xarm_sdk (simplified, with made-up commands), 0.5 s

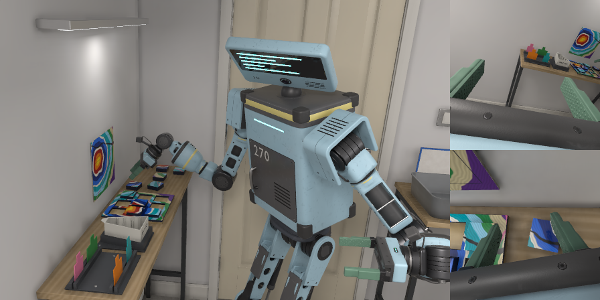R 392 -598 84, 64 -25 -73, -35 -94 1, 71. L 230 506 258, 77 -63 -7, -63 -78 5, 110. Base. Camera 918 1077 782, -49 -82 -31, -87 50 5
right.set_servo_cartesian([391.5, -598.5, 83.8, 179.4, -42.9, -20.3])
right.set_gripper_position(546)
left.set_servo_cartesian([230.5, 506.2, 257.6, 143.7, -85.0, -2.9])
left.set_gripper_position(850)
base.move(0.0, 0.0, 0.0)

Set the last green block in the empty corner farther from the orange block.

right.set_servo_cartesian([372.0, -615.5, 84.7, 178.8, -42.5, -41.9])
left.set_servo_cartesian([230.3, 506.1, 258.2, 143.9, -85.1, -3.0])
base.move(0.0, 0.1, 0.0)
